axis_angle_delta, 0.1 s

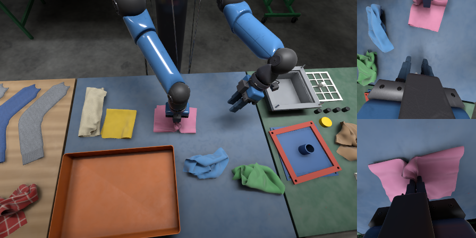R 450 38 14, 0 0 -100, -1 -100 0, 7. L 436 262 141, 19 -34 -92, -98 1 -21, 30. Base. Camera 738 10 704, -39 5 -92, 0 100 6

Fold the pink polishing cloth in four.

right position: 0.0 -0.1 0.5; rotation: -0.42 0.90 -0.15 0.1; gripper: 0.6
left position: 0.0 0.0 0.0
base: 0.0 0.0 0.0
